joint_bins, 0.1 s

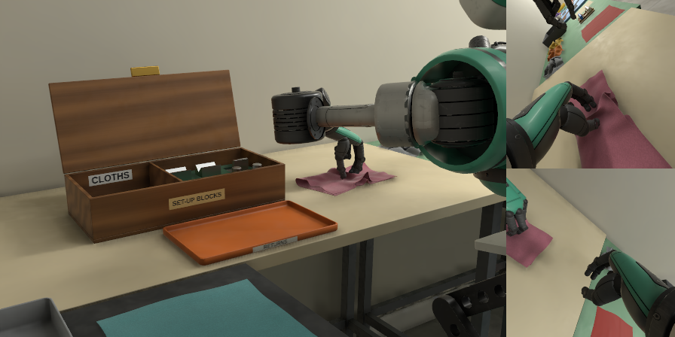R joints 113 75 -94 124 69 -71 53, 505 -250 132, 0 1 -100, 100 0 0, 22, tips 15 28 124, 24 65 125, 6 66 125, -10 40 66, -21 40 60. L joints 92 28 -88 76 111 -58 -47, 564 1 23, 0 -2 -100, -7 100 -2, 21, tips 15 -29 125, 23 -65 126, 6 -65 125, -10 -41 66, -22 -39 60. Torso joints 201. Base. Camera -514 946 434, 82 -50 -27, -52 -85 -1

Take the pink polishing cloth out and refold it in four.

128 128 128 128 128 128 128 58 128 128 128 128 128 128 128 128 128 128 128 128 128 128 128 128 128 128 128 128 128 128 117 128 131 128 128 125 128 128 126 128 128 128 128 128 128 128 128 128 128 128
